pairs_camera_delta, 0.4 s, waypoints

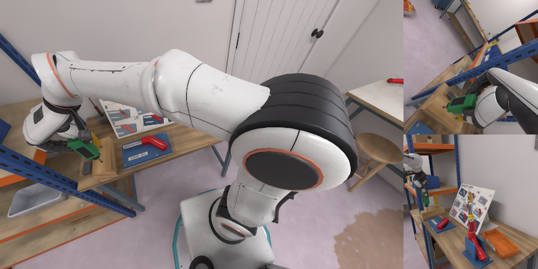R -433 30 483, -16 35 92, -91 32 -28, 36, tips 21 38 177, 33 95 178, 9 95 178, -14 60 79, -31 59 72. Base. Camera 615, 0 -62 -78

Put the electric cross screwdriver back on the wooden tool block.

position x=+0 y=+7 z=+8 rotation rx=+0.0 ry=-0.1 rz=+0.0 grip=-15 thumb thumb_x=+5 thumb_y=+34 thumb_z=-11 index index_x=-2 index_y=-17 index_z=-5 middle middle_x=-1 middle_y=-15 middle_z=-5 ring ring_x=+0 ring_y=+0 ring_z=+0 little little_x=+1 little_y=+0 little_z=+0 | base forward=+0 left=+0 turn_left=+0.0
